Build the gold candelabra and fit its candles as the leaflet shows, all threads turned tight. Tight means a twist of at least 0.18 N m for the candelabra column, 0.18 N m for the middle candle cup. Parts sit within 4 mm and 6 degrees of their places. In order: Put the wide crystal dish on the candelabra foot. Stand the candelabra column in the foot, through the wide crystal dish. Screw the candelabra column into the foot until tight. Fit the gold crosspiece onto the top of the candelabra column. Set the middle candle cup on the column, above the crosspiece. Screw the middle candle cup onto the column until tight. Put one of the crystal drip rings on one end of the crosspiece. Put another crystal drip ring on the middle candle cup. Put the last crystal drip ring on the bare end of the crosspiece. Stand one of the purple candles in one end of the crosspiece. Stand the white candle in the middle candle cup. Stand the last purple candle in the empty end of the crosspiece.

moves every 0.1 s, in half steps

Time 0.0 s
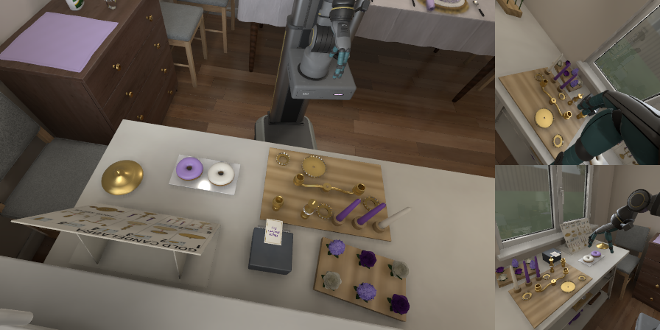C559 R574621415500600500503500400080t513490603i518589604m503590605e587588516

R499500499
R499496499
R499484499e500484500
R500468497e500466500
R500452497e500452500
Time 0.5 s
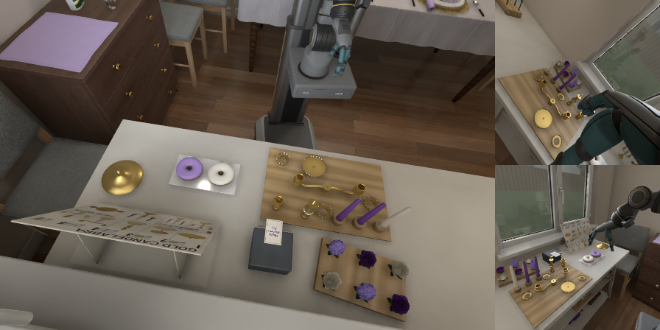C559 R574618415500600500503500400080t513490603i518589604m503590605e587585516

R499440499e500450497
R499442499e500452497
R499448499e500454500
R499454499e500454500
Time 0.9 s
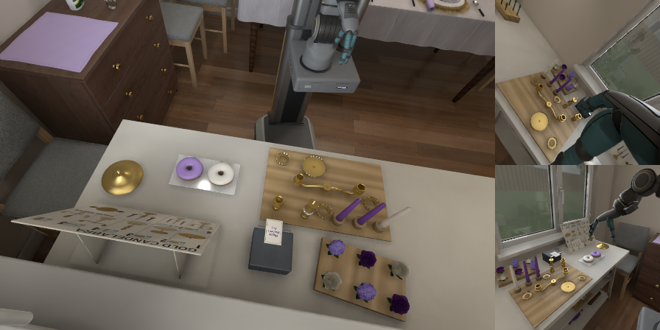C559 R574607415500600500503500400080t513490603i518589604m503590605e587576516

R499454499e500454500
R499456499e500454500
R500458497e500454500
R500460497e500454500
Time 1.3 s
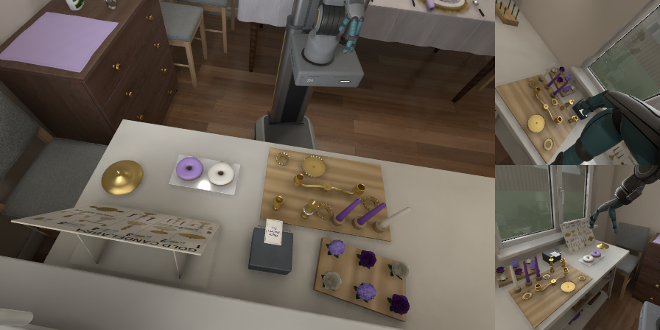C559 R574599415500600500503500400080t513490603i518589604m503590605e587567516

R500468497e500454503
R499482499
hold
hold
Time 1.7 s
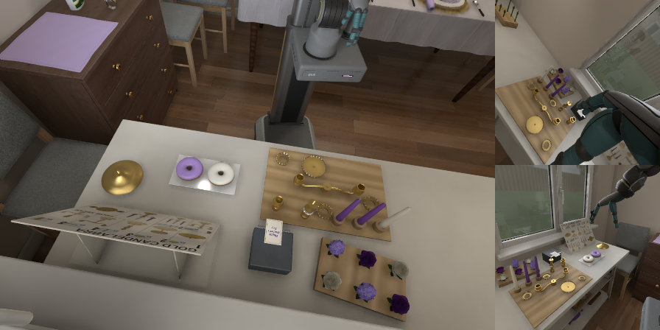C559 R574595415500600500503500400080t513490603i518589604m503590605e587562516

hold
hold
hold
B503497499
B508491497
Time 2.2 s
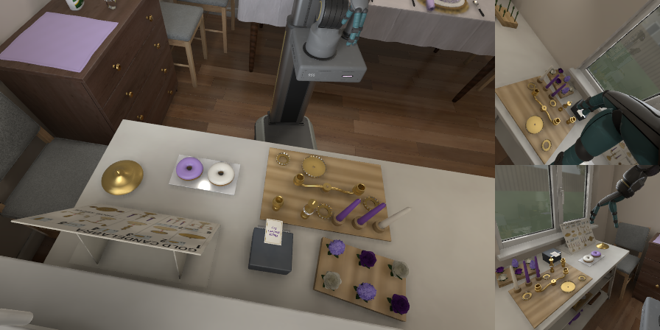C559 R574594415500600500502500400080t513490603i518589604m503590605e587562516

B514484495
R494500495 B521477493
B527470491
B531464490
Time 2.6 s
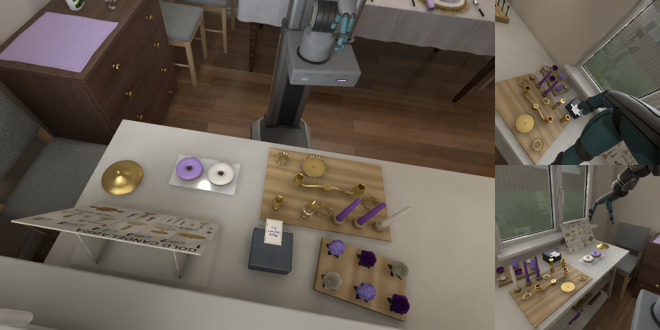C559 R563594407500600500500500400080t513490603i518589604m503590605e578562507

B535460488
B539456487
B543452486
B545449485
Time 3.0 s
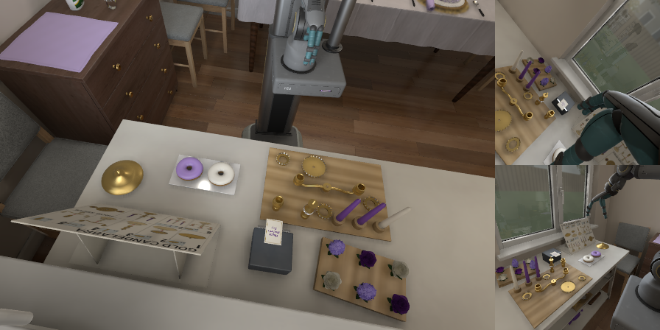C559 R540594391500600500497500400080t513490603i518589604m503590605e559562491

B546448484
R499500499 B546447484
B546448484
B545449485
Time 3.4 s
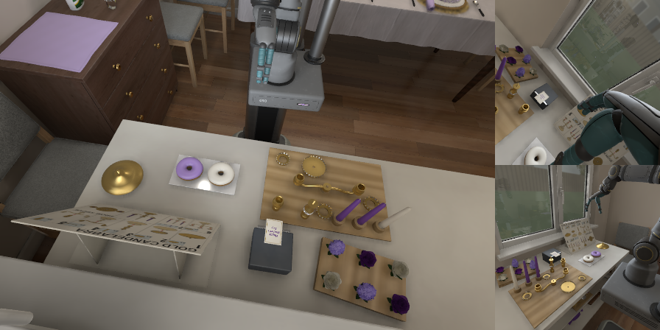C559 R512594373500600500492500400080t513490603i518589604m503590605e536562472

B543452486
B539455487
B535460488
B531465489
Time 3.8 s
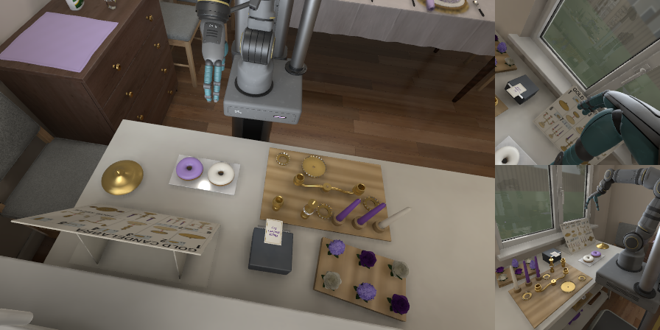C559 R487594358500600500488500401080t513490603i518589604m503590605e515562457

B527470491
B521476493
B515483495
B508491497
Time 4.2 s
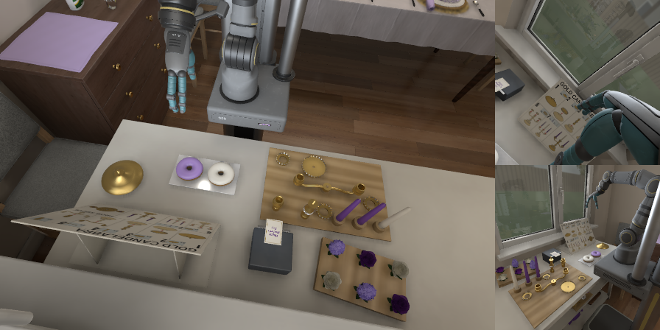C559 R473594351500600500486500401080t513490603i518589604m503590605e503562449

hold
hold
hold
hold
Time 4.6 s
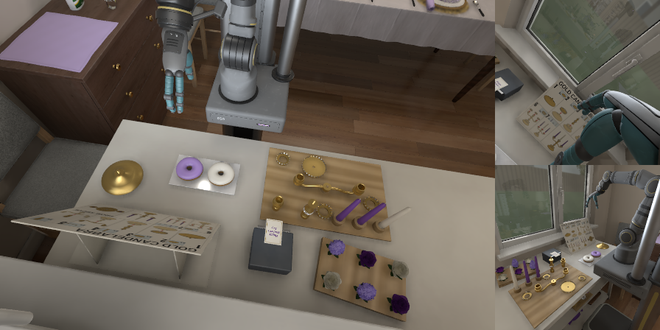C559 R473594351500600500486500401080t513490603i518589604m503590605e503562448

hold
hold
R501472496500490500500t500501501i500499501m500498500
R508446488503480500500t500507501i500493501m500493500
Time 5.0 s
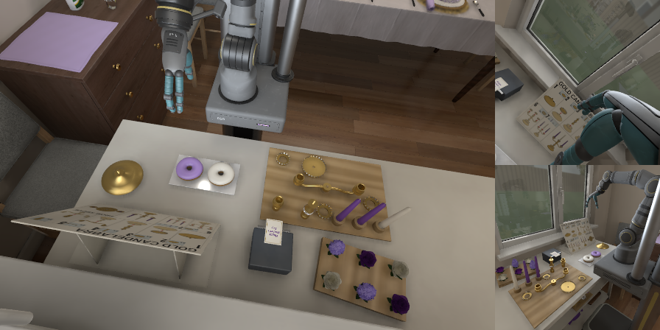C559 R473593351500600500487500401080t513490603i518589604m503589605e502562448

R525422474503470500500t500511501i500488501m500488500
R544418459504464498500t500514501i500490500m500488500
R573432437506456500500t500513500i500494499m500488500
R595456419506452500500t500512500i500493499m500488500
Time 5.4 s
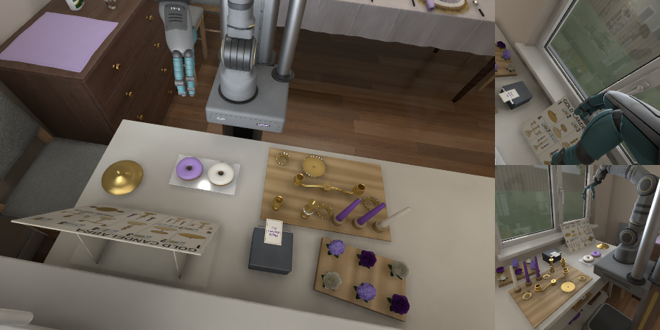C559 R480579344500600503510503401059t513504605i518576606m503576605e499560437

R610488409504450501500t500512500i500490500m500488500
R614514410504450501500t500513500i500489500m500488500
R616542420506452503500t500511500i500489500m500489500
R615560430506454503500t500503500m500495500
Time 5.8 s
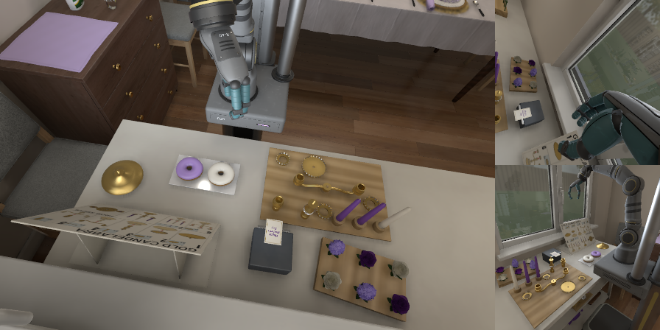C559 R502580327497600506541507409032t513518605i518564606m503561605e499561419

R610578444506456503500t500503500i500494500m500496500
R606592457504458501500t500502499i500497499
R600604475506462503500t501512497i500492498m500495499
R595610493504466504500t500501500i500498500m500499500
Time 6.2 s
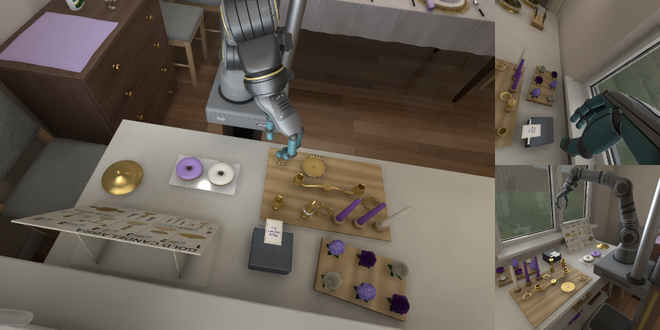C559 R522596319492599509564512424022t513522604i518557605m503557605e502563409

R587616513504468504500t501508498i500494499m500497499
R582618530504472504500t499496501i500502501m500501500
R576618544504476504500
R574614556504480504500
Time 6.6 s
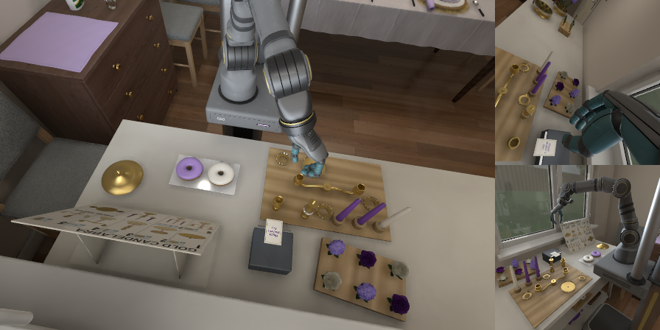C559 R538619323487599510577516438019t513524604i518556605m503556605e505564408

R570610566503484506500
R567608571503488506500
R569604576503490506500
R571604577504494504500
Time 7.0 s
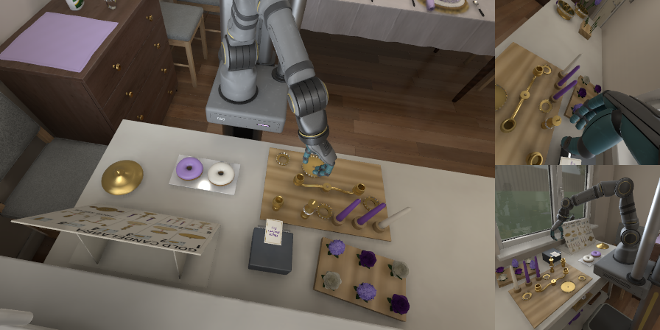C559 R552640336483598511581520446022t512522604i518557605m503557605e507563411

R573602577504498504500
R573600577504502504500
R577600572503504506500
R579602568503508506500
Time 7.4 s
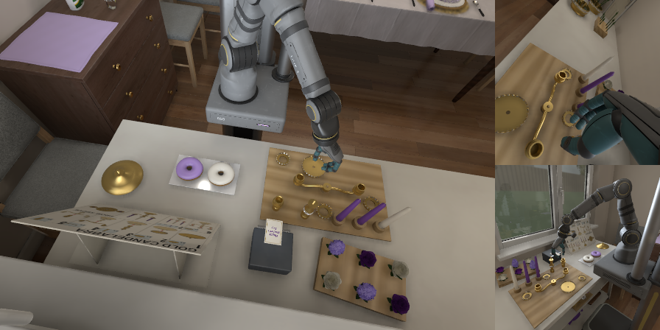C559 R566659351479597514581525446022t512522604i518557605m503557605e513565408

R576606560504510504500
R570608551503512503500
R555602535503512503500
R539592523501510501500
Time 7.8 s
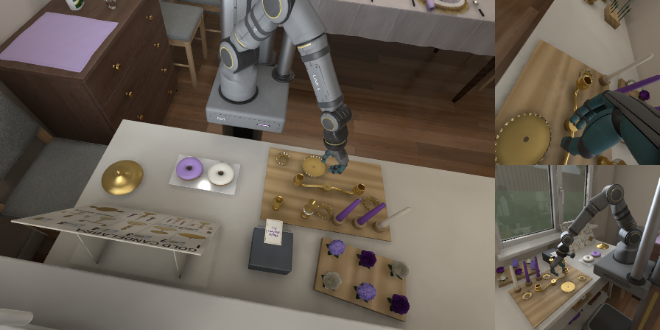C559 R580680361477596518576529441022t512522604i518557605m503557605e527572403

R520576511501508501500
R507560504
R500534500
R499512499499502499500
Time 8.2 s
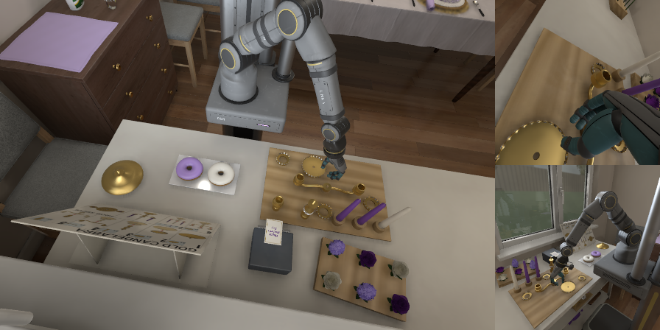C559 R583692362477595519573530439022t512522604i518557605m503557605e534578400

hold
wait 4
R497498500
hold
hold
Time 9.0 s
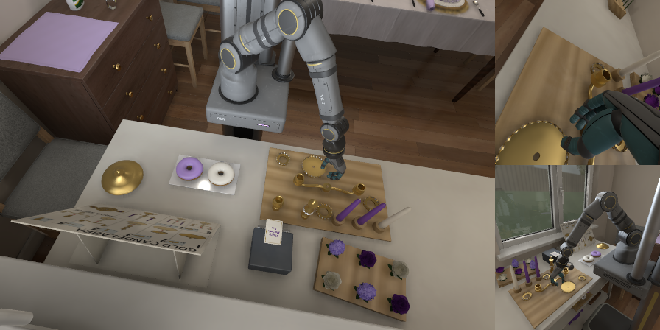C559 R583692362478596519573529438022t512522604i518557605m503557605e534578400

hold
R502516507t500502500i500499500
R505532513t501508499i500495499m500498500
R505540513501500501500t500502500i500498500m500499500
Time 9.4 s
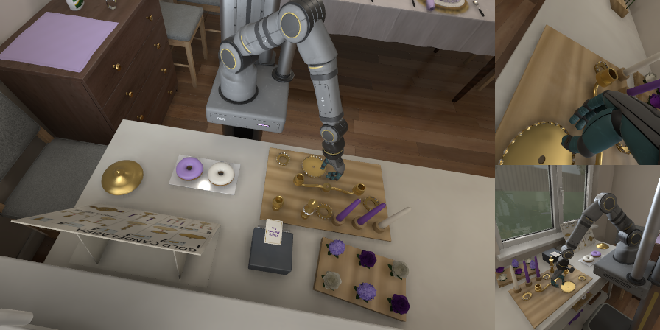C559 R583696364477596519573529438017t513526604i518554605m503556605e536580400

R502536504t501508498i500495498m500497499
R499522501t500497500i500501500m500499500
Rt500497501
Rm500501501
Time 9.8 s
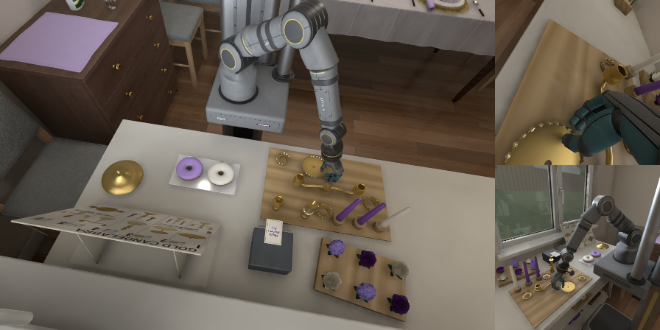C559 R584699364477595519573530438016t513525604i518552604m504554604e538583398

Ri500504502
Rm500502501
Rt500506500i500499501m500497501
Ri500497501m500496501
Rt500506500
Rt500505500i500496500m500495500
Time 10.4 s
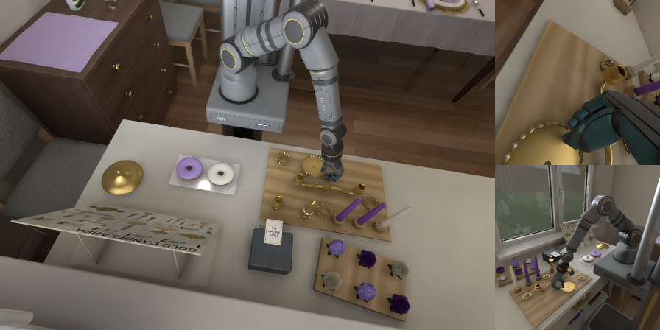C559 R584699364477596519573530438008t513529605i517549605m504551606e538583398

Rt500505500i500495500m500494500
Rt500505500i500495500
Rt500505500i500495500m500494500
Rt500504498i500498499m500499499
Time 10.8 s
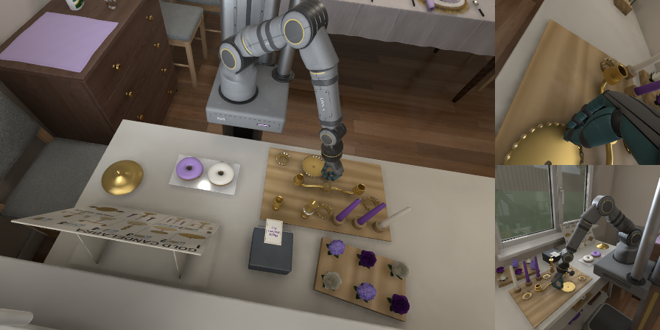C559 R584699364477595519573530438001t513532605i517545606m504545606e538583398

Rt501511495i500495497m500498498
Rt502517492i499492495m500497497
R499490499t502517493i499491496
R497474497m500496498
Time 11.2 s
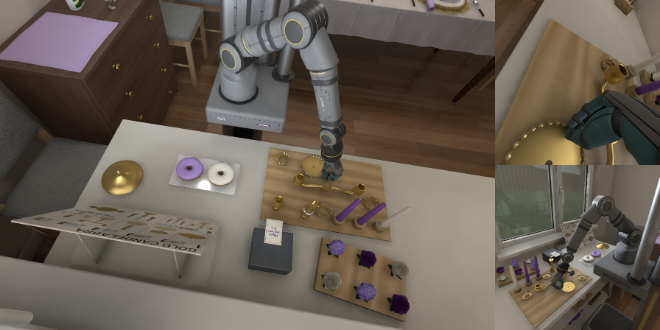C559 R584699364477595519573530438000t513534604i517545605m503545605e538583399

R494454497t502515494
R490436496500502500500
R473424491500506500500
R450418480500508500500
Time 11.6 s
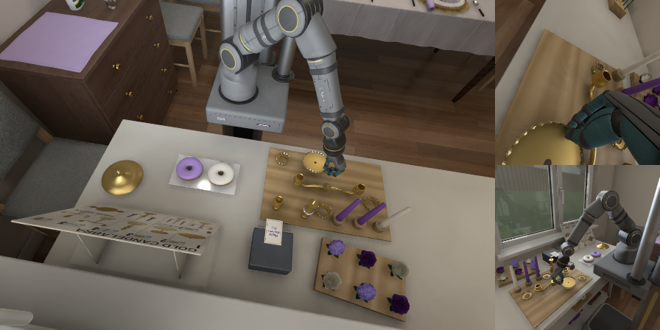C559 R582689364478596519572530437000t513534604i517545605m503545605e533576402

R424426473500510500500
R404442468500510500500
R390460465501510501500
R383472464501510501500
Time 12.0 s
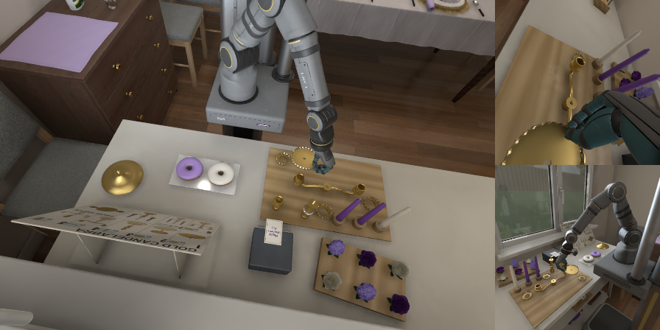C559 R565677358479596520568529433000t513534604i517545605m503545604e520568405

R379482466501512501500
R379488469500512500500
R377492470500514500500
R377494470501514501500i500489495
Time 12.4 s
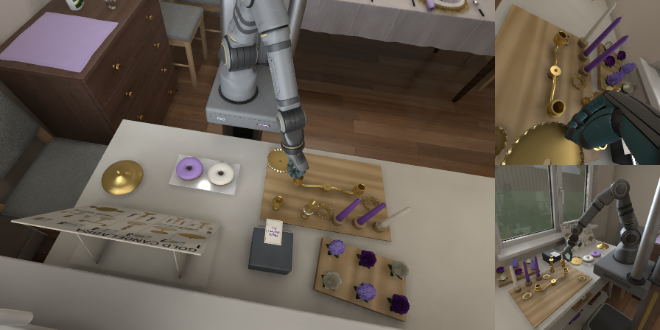C559 R543675352481596522562529427000t513534604i517545605m503545604e509565407

R376496472501514501500
R376498474501514501500
R376496477500516500500e470498502
R375496479500516500500
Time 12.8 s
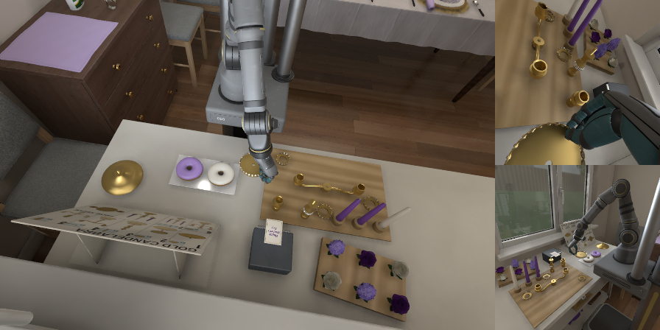C559 R520674347483596525555530422000t513534604i518544605m503545604e501564407

R376496480500516500500
R376498480501516501500
R375498482500518503500
R375498484500518503500
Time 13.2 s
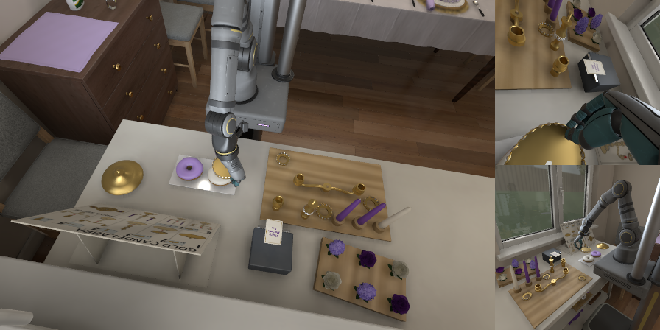C559 R496674344486596526546530416000t513534604i518544605m503545604e495565406

R374496486499518501500
R375496487500518500500
R375496487500518500500
R377496489500520500500
